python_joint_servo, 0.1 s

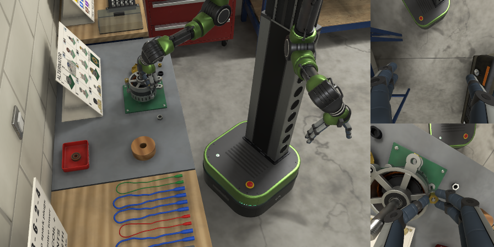R joints 0 0 90 -37 -89 -91, 467 -280 135, 0 6 -100, -2 100 6, 9, tips 0 -13 145, 12 14 146, -12 11 146. L joints 52 -14 124 -42 -106 -101, 199 481 256, 0 0 -100, -81 59 0, 126, tips 0 75 145, 12 -74 147, -12 -74 147. Torso joints 831. Base. Camera 1175 893 1439, -40 -52 -76, -77 63 -3
right.servo_j([0.002, 0.007, 1.568, -0.643, -1.557, -1.588])
right.gripper.move(0.009)
right.move_thumb(0.000, -0.013, 0.145)
right.move_index(0.012, 0.014, 0.146)
right.move_middle(-0.012, 0.011, 0.146)
left.servo_j([0.900, -0.251, 2.163, -0.730, -1.856, -1.764])
left.gripper.move(0.126)
left.move_thumb(0.000, 0.075, 0.145)
left.move_index(0.012, -0.074, 0.147)
left.move_middle(-0.012, -0.074, 0.147)
torso.move(0.831)
base.move(0.000, 0.000, 0.000)

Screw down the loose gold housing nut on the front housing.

right.servo_j([0.023, 0.098, 1.462, -0.563, -1.893, -1.091])
right.gripper.move(0.000)
right.move_thumb(0.000, -0.001, 0.140)
right.move_index(0.012, 0.005, 0.143)
right.move_middle(-0.012, 0.004, 0.143)
